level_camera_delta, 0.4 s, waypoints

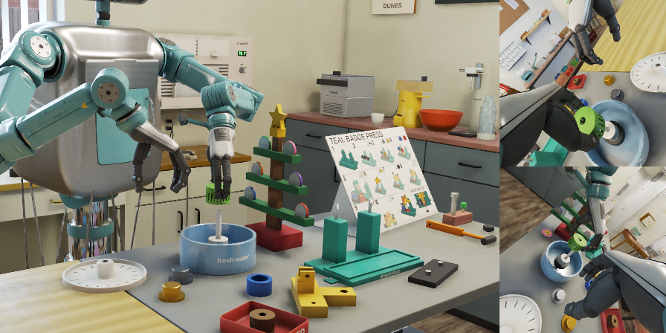R -178 288 1267, -3 100 -3, 92 4 39, 57, tips 15 10 125, 21 82 125, 4 83 125. L -60 319 1386, 0 100 1, -22 -1 98, 50, tips 15 -14 124, 21 -79 126, 5 -78 126. Base. Camera 488, 1 19 98, 100 -3 0

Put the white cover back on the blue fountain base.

R410512498502500498501t500500500i500500500m500501501 L502501488499500499486t501484498i499511499m500506499 B500500500
